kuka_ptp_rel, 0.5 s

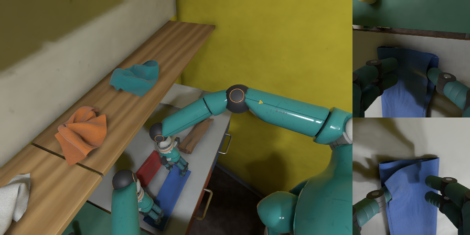R joints 100 27 -111 55 126 -74 -149, 522 -99 853, -24 -1 -97, -97 -9 24, 38, tips 0 -30 146, 12 26 146, -12 25 147. L joints 83 34 -76 63 -85 88 51, 511 109 855, -22 -2 -97, 97 10 -22, 38, tips 0 30 145, 12 -25 147, -12 -25 146. Torso joints 482. Base. Camera 236 279 1659, 40 -58 -71, -86 -50 -7

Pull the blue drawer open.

R: PTP_REL {A1 1.03, A2 1.36, A3 -0.16, A4 2.88, A5 -0.88, A6 1.90, A7 1.98}
R: GRIP(44.0)
L: PTP_REL {A1 0.30, A2 1.35, A3 0.01, A4 2.85, A5 -0.96, A6 -0.92, A7 1.70}
L: GRIP(44.0)
